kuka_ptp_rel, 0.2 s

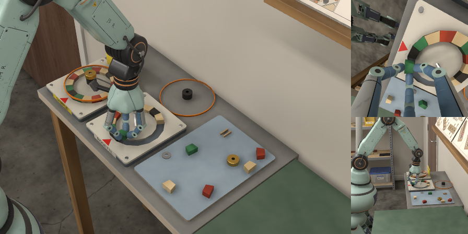R joints -10 24 118 -5 39 16, 374 65 52, -13 -5 -99, 99 -4 -13, 16, tips 0 -19 146, 14 9 146, -10 6 144. Torso joints 289. Base. Camera -82 -757 1002, 43 58 -69, 80 -60 -1

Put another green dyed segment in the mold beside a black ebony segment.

PTP_REL {A1 0.89, A2 1.15, A3 -0.83, A4 2.19, A5 0.39, A6 -4.39}
GRIP(1.4)
